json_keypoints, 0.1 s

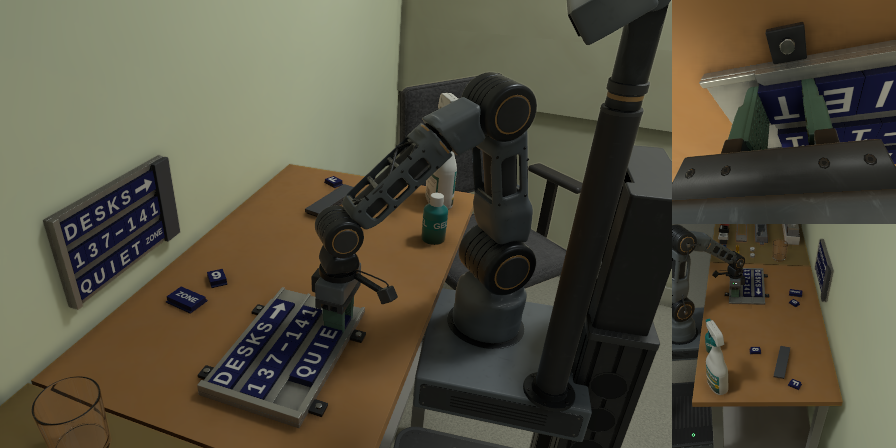R 332 183 25, 0 0 -100, 11 99 0, 33. Base. Camera 111 970 690, 24 -84 -49, -96 -27 0
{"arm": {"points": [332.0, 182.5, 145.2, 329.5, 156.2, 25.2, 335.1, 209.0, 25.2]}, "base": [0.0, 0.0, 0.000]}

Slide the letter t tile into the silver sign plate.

{"arm": {"points": [332.6, 194.3, 145.2, 329.2, 160.8, 25.1, 336.4, 228.4, 25.3]}}
